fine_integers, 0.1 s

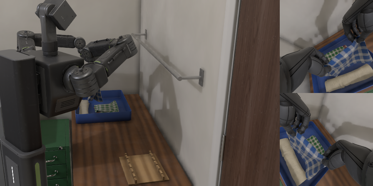R 442 176 218, -19 19 -96, 95 -22 -23, 2, tips 13 34 102, 17 48 104, 4 50 104, -10 46 102, -23 48 92. L 484 290 217, -27 -3 -96, -86 45 23, 3, tips 14 -34 102, 17 -47 104, 3 -50 105, -11 -45 102, -23 -47 92. Base. Camera -683 -1242 781, 68 66 -33, 70 -71 2
44159,17612,21758,-22646,-17613,431,218,1278,3440,10214,1736,4795,10445,387,5041,10403,-1033,4601,10222,-2254,4788,9152,48405,28995,21714,15132,-24569,-1689,269,1379,-3352,10242,1727,-4732,10430,321,-5028,10488,-1062,-4548,10218,-2295,-4706,9175,0,0,0

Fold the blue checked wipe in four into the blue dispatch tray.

44563,19685,21181,-23215,-16640,258,23,1333,3533,10222,1727,4643,10399,384,5101,10399,-1033,4583,10218,-2262,4781,9153,49625,30772,21119,14163,-25101,-2100,0,1371,-3642,10143,1714,-4619,10405,325,-4995,10466,-1062,-4624,10216,-2306,-4745,9177,-10,13,1
